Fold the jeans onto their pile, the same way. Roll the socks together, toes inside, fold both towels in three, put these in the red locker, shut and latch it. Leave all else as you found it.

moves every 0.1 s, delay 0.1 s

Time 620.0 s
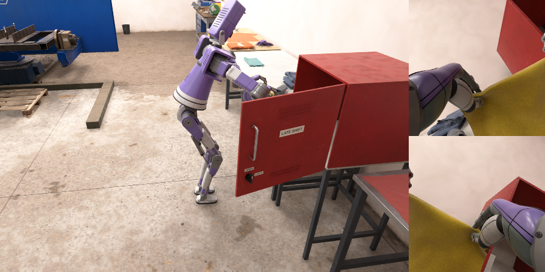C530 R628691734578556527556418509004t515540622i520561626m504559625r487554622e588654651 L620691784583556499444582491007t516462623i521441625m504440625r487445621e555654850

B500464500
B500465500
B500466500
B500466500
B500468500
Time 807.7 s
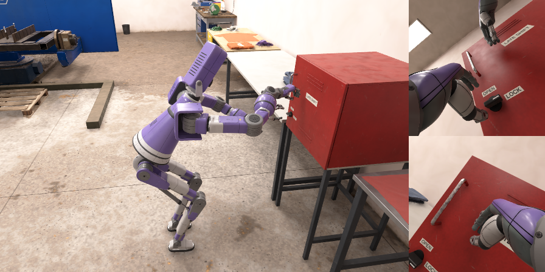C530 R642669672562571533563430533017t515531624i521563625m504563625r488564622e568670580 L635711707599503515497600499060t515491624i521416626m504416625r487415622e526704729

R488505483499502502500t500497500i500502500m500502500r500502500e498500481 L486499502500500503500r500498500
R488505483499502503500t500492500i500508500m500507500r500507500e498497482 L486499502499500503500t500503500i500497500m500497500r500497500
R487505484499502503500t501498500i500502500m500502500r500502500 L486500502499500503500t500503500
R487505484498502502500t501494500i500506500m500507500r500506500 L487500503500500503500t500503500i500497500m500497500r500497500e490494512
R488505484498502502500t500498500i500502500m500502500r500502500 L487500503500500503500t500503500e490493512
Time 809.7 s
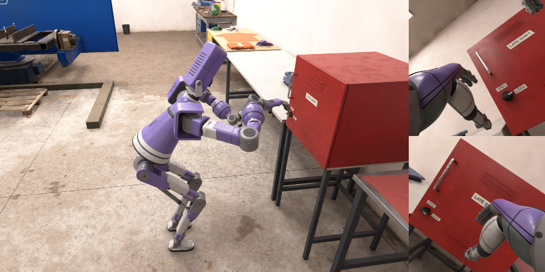C530 R615679638554582519577442527078t515500625i521594626m504593625r487594622e559672549 L606711712596525515475597496089t515505624i521402626m503402625r487401622e502695750

hold
R500500500
hold
hold
hold
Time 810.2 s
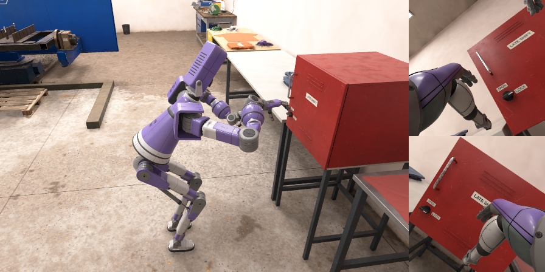C530 R615679638554582519577443527089t515495624i521599625m504598625r487599622e559672548 L606711712596525515475597496089t515505624i521401626m503402625r487401622e502695750

hold
hold
hold
hold
hold
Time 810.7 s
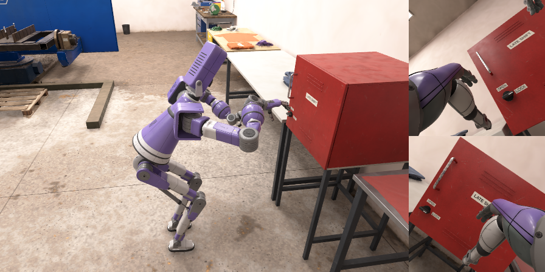C530 R615679638554582519577443527089t515495624i521599625m504598625r487599622e559672549 L606711712596525515475597496089t515505624i521401626m503402625r487401622e502695750

done
